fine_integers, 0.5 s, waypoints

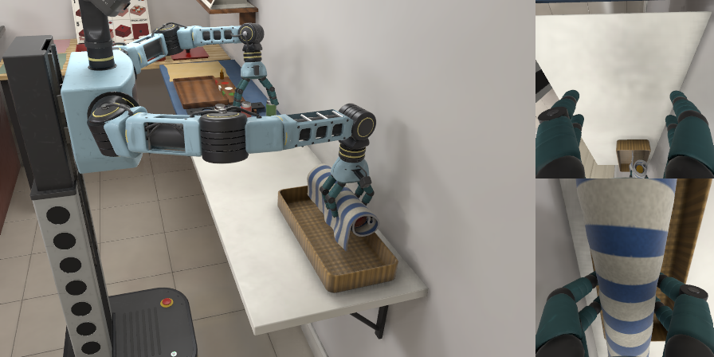R 582 -365 98, 0 1 -100, -100 -1 0, 48, tips 19 -30 130, 19 35 131, -19 35 131, -19 -30 131. L 506 216 153, 0 -26 -97, 100 -1 0, 112, tips 19 66 131, 19 -66 131, -19 -66 131, -19 66 131. Base. Camera 131 -1238 730, 24 83 -50, 96 -27 1
58218,-36479,9794,-22282,22092,52,4816,1893,-2973,13036,1857,3462,13059,-1857,3535,13103,-1857,-2952,13071,50621,21614,15261,20900,20778,-2729,11170,1867,6599,13140,1857,-6630,13103,-1857,-6595,13108,-1857,6637,13113,0,0,0

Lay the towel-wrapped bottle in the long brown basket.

58364,-38023,9924,-22432,21974,2,3357,1885,-774,12408,1857,65,12023,-1857,-43,12002,-1857,182,11947,50583,21668,15252,20899,20777,-2751,11170,1866,6593,13144,1857,-6620,13110,-1857,-6649,13118,-1857,6627,13121,-11,-14,0
